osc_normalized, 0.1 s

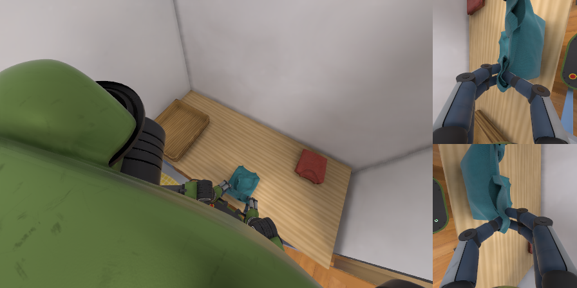R 248 -64 185, 67 32 -67, 71 1 71, 0, tips 0 -4 141, 12 9 145, -12 9 144. L 245 68 185, 68 -30 -67, -70 -1 -71, 0, tips 0 2 141, 12 -11 146, -12 -14 144. Base. Camera 84 35 1021, 38 25 -89, 55 -84 0

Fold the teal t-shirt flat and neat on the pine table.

[0.000, 0.000, 0.000, 0.000, 0.000, 0.000, 0.99, 0.000, 0.000, 0.000, 0.000, 0.000, 0.000, 0.000, 0.000, 0.000, 0.000, 0.000, 0.000, 0.000, 0.000, 0.000, 1.00, 0.000, 0.000, 0.000, 0.000, 0.000, 0.000, 0.000, 0.000, 0.000, 0.022, 0.000, 0.000]
